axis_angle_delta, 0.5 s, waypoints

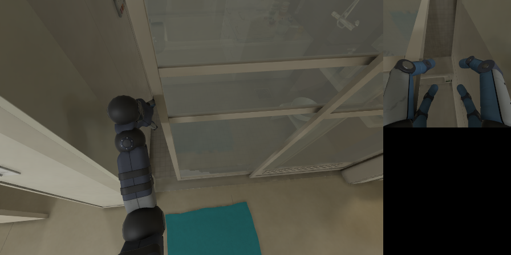R 592 283 1011, 52 25 -82, 34 81 47, 70, tips 0 -43 147, 43 0 146, 0 43 146, -41 1 146. Base. Camera 268 16 1506, 53 12 -84, 22 -98 0

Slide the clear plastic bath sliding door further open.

position: 2.7 -8.3 -0.1; rotation: -0.92 -0.39 -0.09 5.1; gripper: 7.0; index: 0.0 0.0 0.0; middle: 0.0 0.0 0.0; ring: -0.4 -0.2 0.1
base: 0.0 0.0 0.0
